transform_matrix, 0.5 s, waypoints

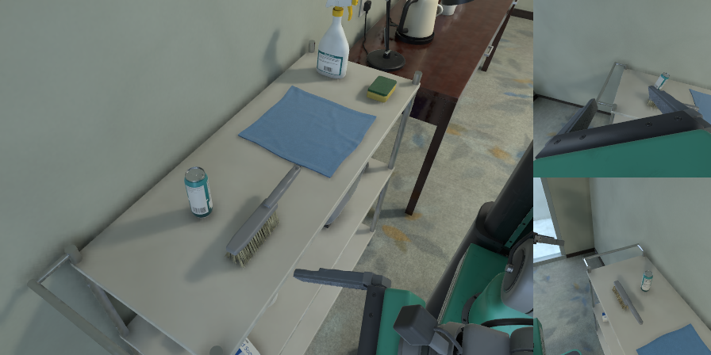R 366 -285 288, 8 -86 -50, -89 -29 36, 110. Camera 556 -195 767, -57 -39 -72, -55 84 -1
matrix: 0.452 -0.889 0.076 0.366 -0.415 -0.285 -0.864 -0.285 0.789 0.359 -0.498 0.288; gripper: 0.110

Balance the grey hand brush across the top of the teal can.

matrix: 0.689 -0.722 -0.066 0.306 -0.421 -0.324 -0.847 -0.370 0.590 0.612 -0.527 0.262
